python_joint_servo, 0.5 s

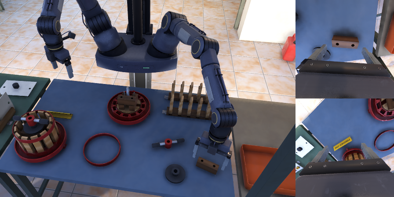R joints -18 12 -31 109 -16 58 31, 393 -309 247, -1 0 -100, 56 83 -1, 100. L joints 16 74 1 29 -14 63 -38, 710 346 62, 18 -8 -98, 43 90 0, 110. Torso joints 570. Base. Camera 1242 119 931, -71 -3 -70, -5 100 0
right.servo_j([-0.321, 0.216, -0.538, 1.897, -0.279, 1.007, 0.539])
right.gripper.move(0.100)
left.servo_j([0.273, 1.298, 0.021, 0.503, -0.248, 1.099, -0.658])
left.gripper.move(0.110)
torso.move(0.570)
base.move(0.000, 0.000, 0.000)

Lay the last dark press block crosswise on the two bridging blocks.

left.servo_j([0.294, 1.389, 0.021, 0.439, -0.246, 1.072, -0.674])
left.gripper.move(0.072)
